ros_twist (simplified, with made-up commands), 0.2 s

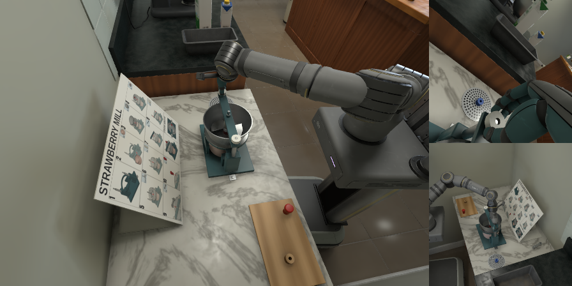R 528 -123 195, 0 1 -100, -6 -100 -1, 20, tips 13 23 104, 20 55 105, 5 56 105. Base. Camera 566 455 666, -2 -60 -80, -100 0 3

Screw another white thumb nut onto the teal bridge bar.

twist: {linear: {x: -0.001, y: -0.001, z: 0.000}, angular: {x: -0.03, y: 0.00, z: -0.75}}
gripper: {position: 0.021}
thumb: {thumb_x: -0.001, thumb_y: -0.041, thumb_z: 0.010}
index: {index_x: 0.001, index_y: 0.025, index_z: 0.005}
middle: {middle_x: 0.000, middle_y: 0.027, middle_z: 0.006}
cmd_vel: {linear: {x: 0.000, y: 0.000}, angular: {z: 0.00}}
